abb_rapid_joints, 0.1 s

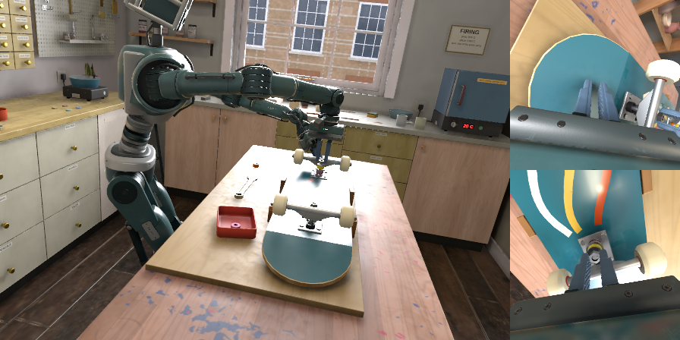R joints 102 38 -110 66 -76 82 -34, 579 -298 132, 0 0 -100, -85 52 0, 16. L joints 74 -12 -79 32 -94 43 -149, 641 -170 70, 35 -60 -72, -20 -80 56, 12. Torso joints 417. Base. Camera 48 -1445 492, 24 91 -32, 97 -22 10
T_ROB_R: MoveAbsJ [101.6,38.1,-110.4,65.6,-76.1,82.1,-33.9], vmax, fine, tool0;
T_ROB_R: g_MoveTo 15.8;
T_ROB_L: MoveAbsJ [74.4,-11.9,-78.9,32.1,-93.7,43.0,-149.4], vmax, fine, tool0;
T_ROB_L: g_MoveTo 11.7;
Set_torso [417.1];
Set_base [0.0,0.0,0.0];

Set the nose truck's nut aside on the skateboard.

T_ROB_R: MoveAbsJ [101.3,38.2,-109.8,65.2,-76.0,82.5,-62.1], vmax, fine, tool0;
T_ROB_R: g_MoveTo 0.0;
T_ROB_L: MoveAbsJ [74.1,-12.3,-78.8,31.3,-93.5,43.0,-150.0], vmax, fine, tool0;
T_ROB_L: g_MoveTo 11.9;
Set_base [0.0,-0.1,0.0];
